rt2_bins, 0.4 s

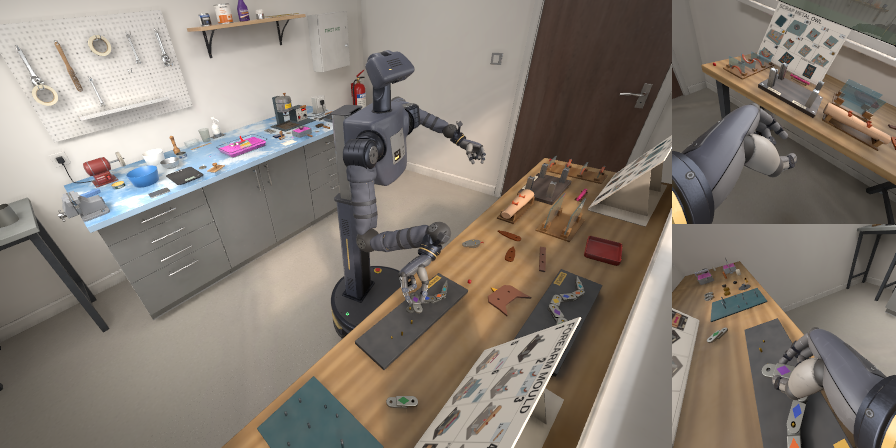R 393 -511 65, 40 -59 -71, -83 -56 -1, 10, tips 15 29 124, 15 63 126, 6 45 62, -10 43 56, -22 42 51. L 359 459 101, 39 -69 -61, -86 -50 1, 15, tips 15 -26 124, 15 -68 126, 7 -43 74, -10 -40 66, -21 -39 60. Base. Camera 601 -1178 824, -48 68 -56, 85 52 -9

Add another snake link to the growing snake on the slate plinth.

0 126 111 118 128 128 111 255 128 128 128 128 128 128 128 128 128 128 128 128 128 128 128 128 128 128 128 128 128 215 128 128 128 128 128 128 128 128 128 128 128 128 128 128 128 128 128 128
